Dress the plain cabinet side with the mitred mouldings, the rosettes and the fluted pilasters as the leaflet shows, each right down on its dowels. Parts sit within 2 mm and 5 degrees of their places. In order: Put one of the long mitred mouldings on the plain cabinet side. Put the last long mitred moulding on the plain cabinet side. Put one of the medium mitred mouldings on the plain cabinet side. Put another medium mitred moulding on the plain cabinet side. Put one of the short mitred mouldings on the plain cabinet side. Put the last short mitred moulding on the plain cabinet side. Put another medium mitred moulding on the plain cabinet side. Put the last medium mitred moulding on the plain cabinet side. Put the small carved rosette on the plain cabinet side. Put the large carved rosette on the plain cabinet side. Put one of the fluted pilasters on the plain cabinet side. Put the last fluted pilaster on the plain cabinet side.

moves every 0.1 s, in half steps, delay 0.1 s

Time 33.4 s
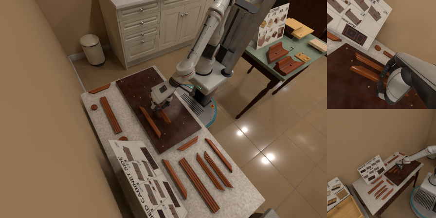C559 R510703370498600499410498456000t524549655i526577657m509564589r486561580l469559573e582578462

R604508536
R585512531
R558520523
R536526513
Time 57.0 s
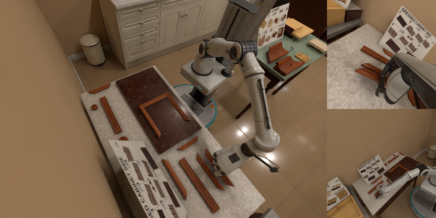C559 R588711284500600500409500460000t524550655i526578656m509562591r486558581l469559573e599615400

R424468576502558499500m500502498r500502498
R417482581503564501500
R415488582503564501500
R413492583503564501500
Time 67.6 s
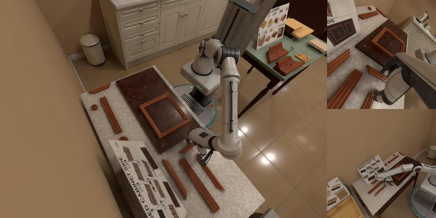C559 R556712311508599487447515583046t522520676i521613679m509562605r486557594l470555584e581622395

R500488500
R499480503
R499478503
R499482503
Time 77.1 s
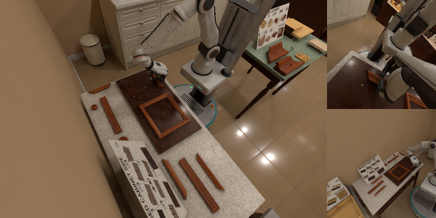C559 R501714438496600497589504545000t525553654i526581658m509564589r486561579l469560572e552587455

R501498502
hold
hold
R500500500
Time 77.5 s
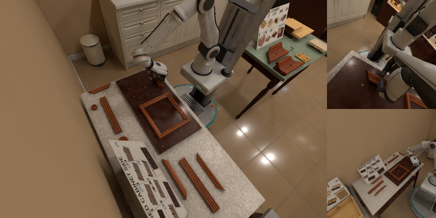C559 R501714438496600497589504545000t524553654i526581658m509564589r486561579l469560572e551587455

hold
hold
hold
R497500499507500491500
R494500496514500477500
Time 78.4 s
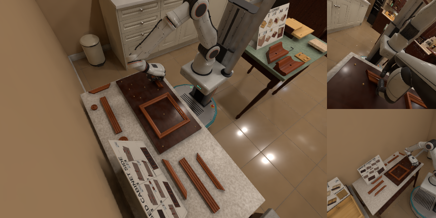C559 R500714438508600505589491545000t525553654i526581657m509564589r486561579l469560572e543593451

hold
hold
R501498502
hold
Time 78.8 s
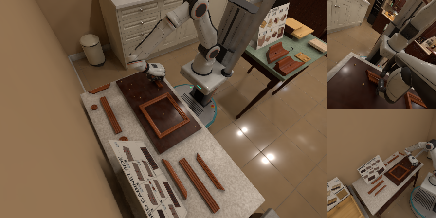C559 R500714438508600505589490545000t525553653i526581657m509564589r486561579l469560572e543593451

hold
hold
hold
hold
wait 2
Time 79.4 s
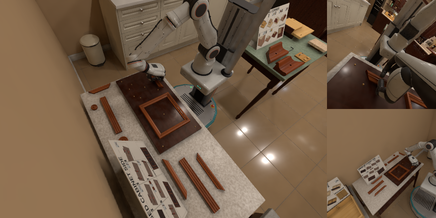C559 R500714438508600505589490545000t525553654i526581657m509564589r486561579l469560572e543593451

Rt501507497i501492496
R503502501t500503499i500497499
R503506501t500499500i500501500
hold
Rt500497500i500502500
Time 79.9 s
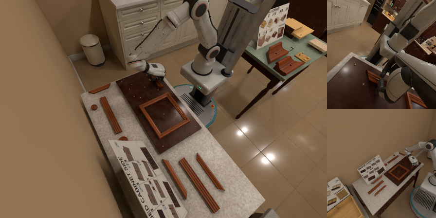C559 R500714438508600505589490545000t525553653i526581657m509564589r486561579l469560572e543593451

R503504501t500496501i500503500
Rt500493502i499507500m500499502r500499501l500499501
Rt500487503i499509499m500499508r500497504l501497504
Rt499485504m500499508r500495506l502496506
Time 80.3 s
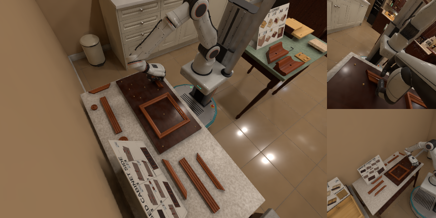C559 R501714438508600505589490545004t525550653i525587657m509563590r486561580l468559573e543593451

Rt499486503m500500509r500498509l501498507
Rt500494501m500500508r500499506
Rt500503499m500499507r500499504l500500503
Rt500506499i500499500m500500503r500500503l501500502
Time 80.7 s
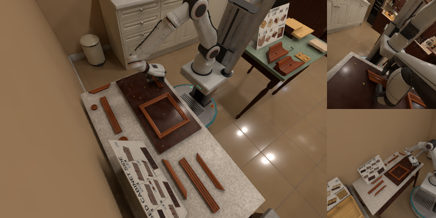C559 R501715438508600505589490545021t524535656i525592656m509563602r486557589l469556580e543593450

Rm500500502r500500503l501500502
Rr500500503l501500503
R501494502r500500503
R501490502
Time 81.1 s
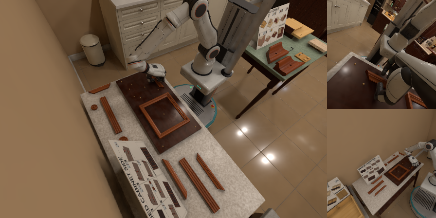C559 R501715438508600505589490545014t524541655i525591656m509562605r486557593l470556583e543593450

R500478500499500503500l500500501
R498468501497498508500
R491462499493494520500
R479462496491488530500
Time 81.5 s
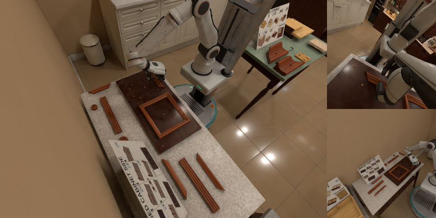C559 R500710438504600504589495546014t524542655i525591656m509562605r486557594l470556585e546591452

R459462491491478541500
R443468488494470546500
R428474485497466549500
R415480484501462548500
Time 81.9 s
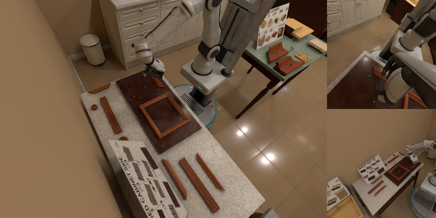C559 R488703435473596495576524561014t524541655i525591656m509562605r486557594l470556585e560584457

R404484480506458545500
R396488479512456543500
R390492477516456537500
R383496476520454531500
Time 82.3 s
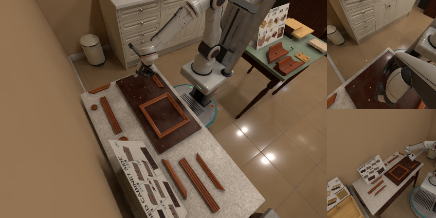C559 R465699430447584487543539581014t524541655i525591656m509562605r486557594l470556585e564582456

R378498474523454523500
R379502476524452516500
R375504477527450508500
R377506476526452500500
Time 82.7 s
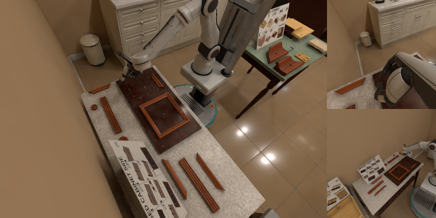C559 R442699424442579481511530595014t524541655i525591656m509562605r486557594l470556585e554587450

R382508479525454492500
R392510481522456486500
R404512484519460479500
R420516486516468476500
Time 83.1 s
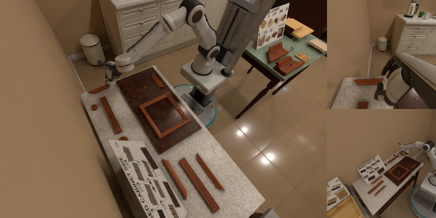C559 R415702418458588478475512596014t524541655i525591656m509562605r486557594l470556585e539597445

R432518488513472475500
R441522488511476474500
R454524494507482475500
R467530494505486476500
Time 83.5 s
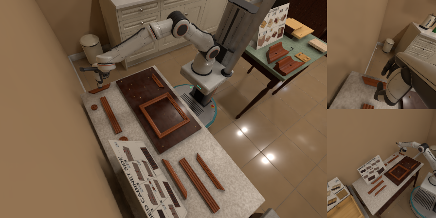C559 R402706415481597482459509591014t524541655i525591656m509562605r486557594l470556585e524612442

R481532497504492483500
R491534499502496490500
R498528501500498496500
R500522500
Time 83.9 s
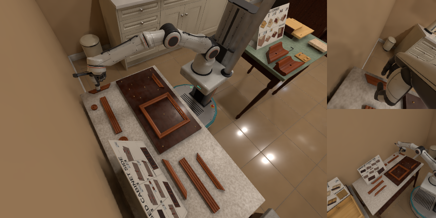C559 R399714414495599484455512589014t524541655i525591656m509562605r486557594l470556585e515627439

R502516499
R502510499
hold
hold
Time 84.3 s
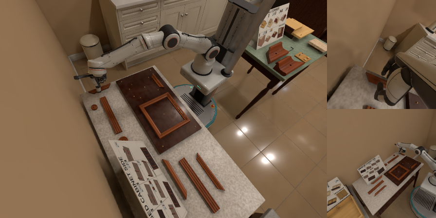C559 R399717414495598484455512589014t524541655i525591656m509562605r486557594l470556585e514629439

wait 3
R503498501
hold
hold
R503506503t500502500i500498500
R505512507t500505500i500495500
R505512507
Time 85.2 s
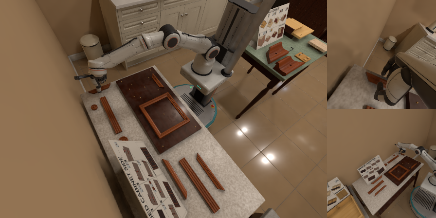C559 R399718414495599484455512589013t524542655i525591657m509562605r486557594l470556585e514629439

R502506504t500504500i500495500
R503504501i500495500
Rt500502500i500495500
Rt500503500i501495500
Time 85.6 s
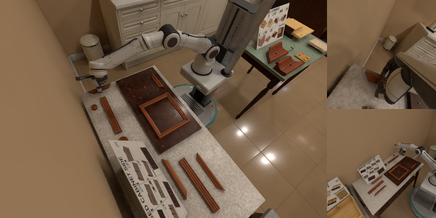C559 R399720415495598483455512589005t524547655i525584657m509562605r486557594l470556585e514629439

Rt500503500i501495500
Rt500504500i501495500
Rt500504500i500499500
Rt500505500i500500499
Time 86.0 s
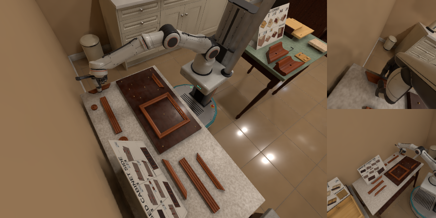C559 R399720415494598483455512589001t524550655i526581658m509562605r486557594l470556585e514628439

hold
Rt501505499
Rt501505499
hold
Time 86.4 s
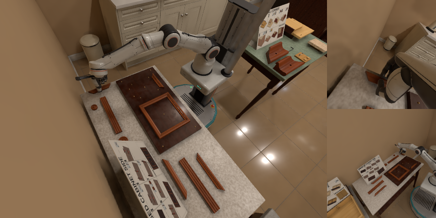C559 R399719415494598483455512589000t524552655i526582657m509562605r486557594l470556585e514628439

Rt500500499i500498499
Rt501503498i501494497m500499498r500500497l500500498
Rt501507496i501491495m500499495r500500496l501500496
Rt501509496i501491495r500500496
Rm500500495r500500496l501501496
Rm500500495r500500496l501501496
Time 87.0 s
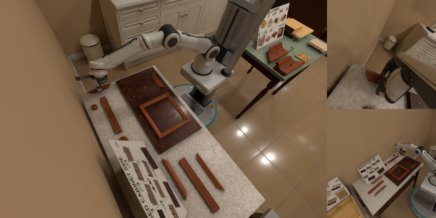C559 R399720415494598483455512589000t524553654i526581657m509562600r486557590l470556581e514628439

Rr500500496
Rm500500496r500501496l500501497
Rm500500496r500501496l500501497
hold
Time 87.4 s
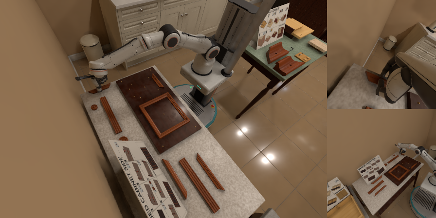C559 R399720415494598483455512589000t524553654i526581657m509562595r486557585l470557577e514628439

Rm500501496r499501496l500501497
R503494501
R503486501
R503470501500498500500m500501498r500502499l500501499
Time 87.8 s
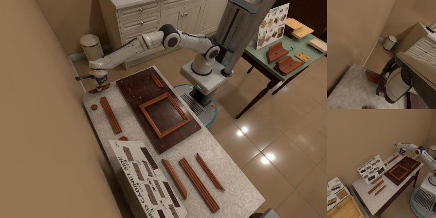C559 R399719415495598484455512589000t524553654i526581657m509563590r486558581l469559573e514628439

R506456499500494500500
R522444495500482500500
R539444490500468500500r499502499
R552452484500452500500
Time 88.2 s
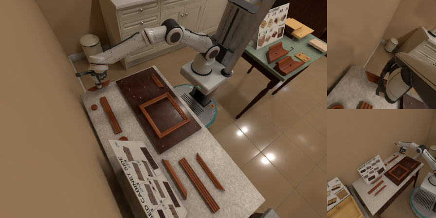C559 R402710414496598483447512584000t524553655i526581657m509564589r486560580l469559573e517622441

R558468478500442500500
R558480473500438500500
R555488472500438500500
R557492471497436499500
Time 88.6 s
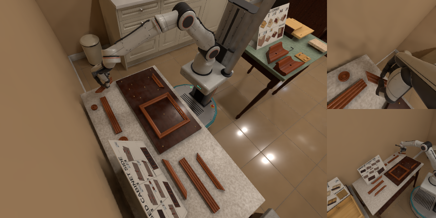C559 R415704409503599484416512554000t524553655i526581657m509564589r485561580l469560572e530604446

R560494472497436499500
R564494477498440501500
R568496482497442499500
R571498489497446499500
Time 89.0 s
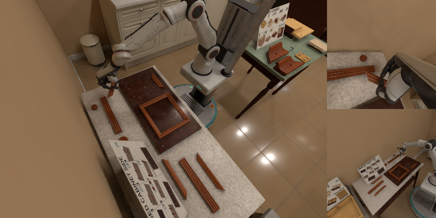C559 R428703404510599488401511510000t524553655i526581657m509564589r485561580l469560572e540595451

R572500495497452499500
R574500501497456497500
R576502505497460497500
R571504509497464497500
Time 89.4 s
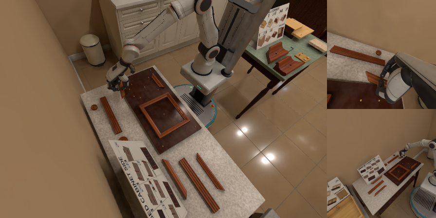C559 R444704403514599492404511474000t524553655i526581657m509564589r485561580l469560572e549588455

R562508508498472496500
R546514506498480496500
R531520506498488496500
R515520504499494498500
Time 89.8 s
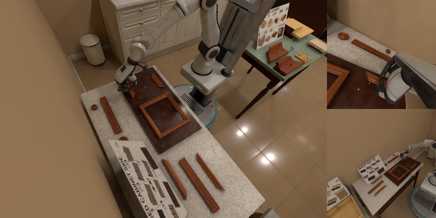C559 R456706405515599495411512457000t524553655i526581657m509564589r485561580l469560572e555585459

R505518502
R503512501
R501508502499500498500
hold
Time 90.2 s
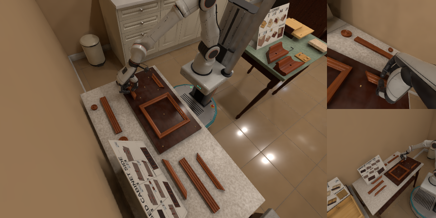C559 R458710405516599495411512455000t524553655i526581657m509564589r485561580l469560572e554585459

hold
hold
R504502500
R508504499499500498500
R508506499
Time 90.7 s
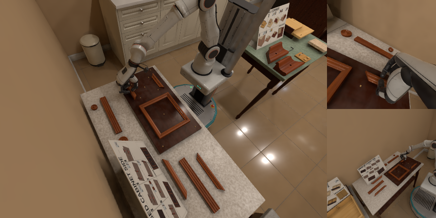C559 R458711405516599495412512455000t524553655i526581657m509564589r485561580l469560572e554586459

R504504500499498498500
R503502501
hold
hold
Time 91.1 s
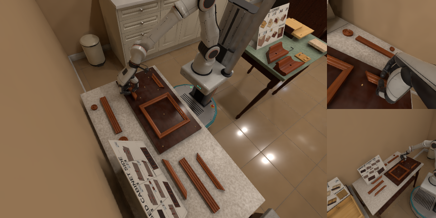C559 R459712405518598495412514454000t524553655i526581657m509564589r485561580l469560572e553586458

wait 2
R503500501
R502502499
R502502499503502501500
R500502500
R500502500500500500500
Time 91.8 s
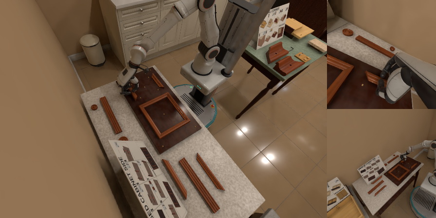C559 R459713405518598495412514455000t524553655i526581657m509564589r485561580l469560572e553586458

R500504500
R501504502
R501504502
R503504501
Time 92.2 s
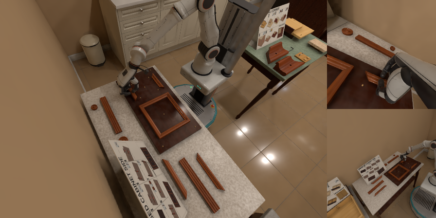C559 R458714404518598495412514455000t524553655i526581657m509564589r485561580l469560572e552586458

R503506503
R503504503
hold
hold
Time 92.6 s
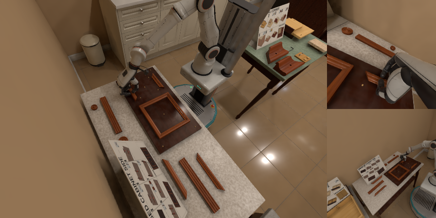C559 R458715404518598495412514455000t524553655i526581657m509564589r485561580l469560572e552587458

hold
Rt501505498i501496498
Rt500499500i500499500
Ri500501500
Rt500498500i500502500
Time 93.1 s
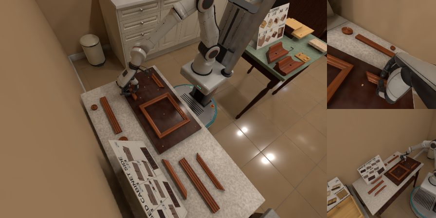C559 R458715405518598495412514455000t524553655i526582657m509564589r485561580l469560572e552587458

Rt500497500i500503500
Rt500496500i500503500
Rt500491500i499508500m500499506r500499502l501497503
Rm500499508r500497509l500498504
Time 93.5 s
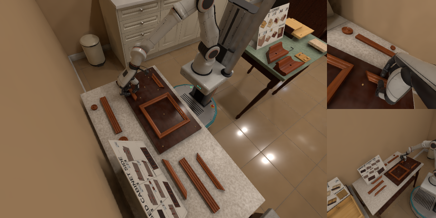C559 R459715405518598495412514455004t524549655i526585657m509564589r485561580l469559573e552587458

Rm499501510r500499507l501497508
Rm499500509r500499504l500500505
Rm500499508r500500503l501500503
Rr500500503l501500502
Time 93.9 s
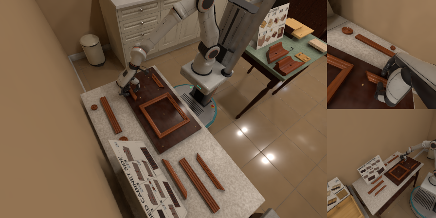C559 R459715405518598495412514455014t524542655i525592657m509563601r485559587l469557580e552587458

Rr500500503l501500502
Rm500500501r500500503l500500502
R500496500r500500503l500500502
R500492500
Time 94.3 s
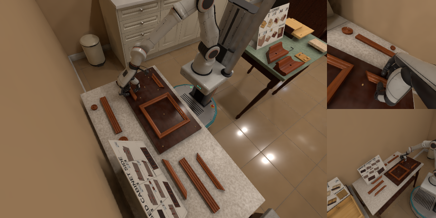C559 R459715405518598495412514455014t524542655i525592657m509562605r486558591l469557582e552587458

R504482498r500499502
R506472498l501499501
R518466486501500502500
R537466465l501499501
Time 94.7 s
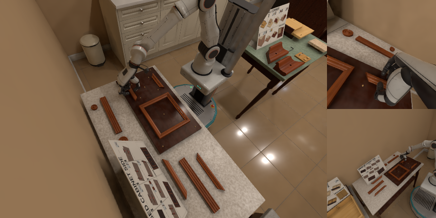C559 R459711404518598495412514455014t524542655i525592657m509562605r486557594l469556584e553586458

R559470440501500502500
R576478422502500504500
R586484411502498504500
R588488410501498502500
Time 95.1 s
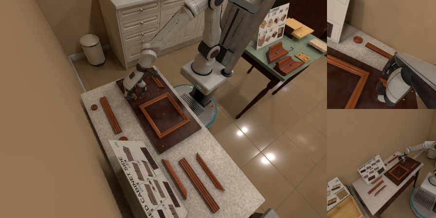C559 R470706392515599496411512455014t524542655i525592657m509562605r486557594l470555585e563583457

R587492409501500502500
R587494409501500502500
R589496408501500502500
R589496408499500503500
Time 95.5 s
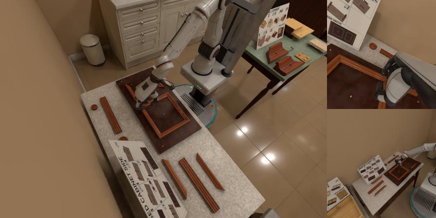C559 R491704370512599498411510455014t524542655i525592657m509562605r486557594l470555585e570581454

R587498409499500503500
R589498408499500503500
R590498410499500503500
R588498410501500502500
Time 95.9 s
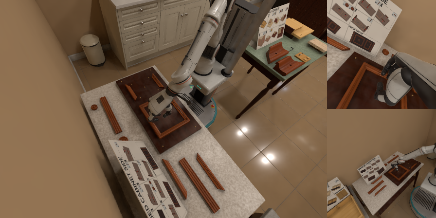C559 R511703350509600498411507455014t524542655i525592657m509562605r486557594l470555585e574582448

R588500410501498502500
R587500409499498503500
R587500409
R588500410499500503500
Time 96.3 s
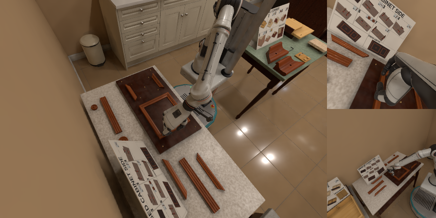C559 R530703330506600499411505455014t524542655i525592657m509562605r486557594l470555585e577585438

R588500410
R588500410501498502500
R586502411501498502500
R587504409499500503500
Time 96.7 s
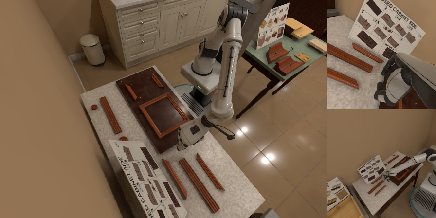C559 R549704310504600500411503455014t524542655i525592657m509562605r486557594l470555585e582592424

R586506411499500503500
R588508410499498503500
R580512418499498503500
R568518430
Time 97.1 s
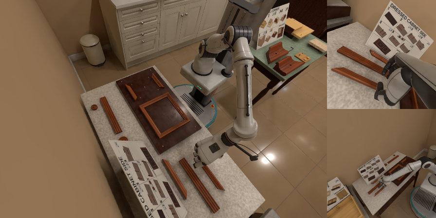C559 R568706290501600501411502455014t524542655i525592657m509562605r486557594l470555585e589604409

R547526452498498501500
R526534474
R509534492496500502500
R502526499
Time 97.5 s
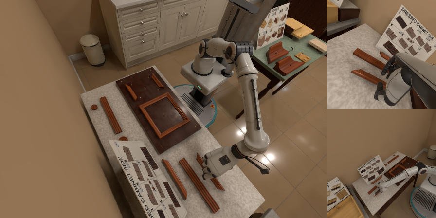C559 R577713281500600501411500455014t524542655i525592657m509562605r486557594l470555585e594616399

R499518503
R499512503
hold
hold
